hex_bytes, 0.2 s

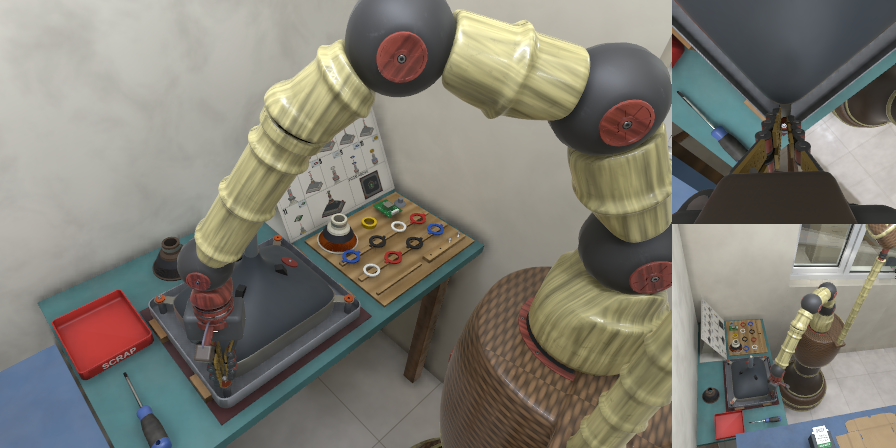R -170 763 490, -1 100 -1, 100 1 5, 8. Base. Camera 834, 3 63 77, 100 -5 0

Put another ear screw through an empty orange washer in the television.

7FB824801800805D4FFFF800800800
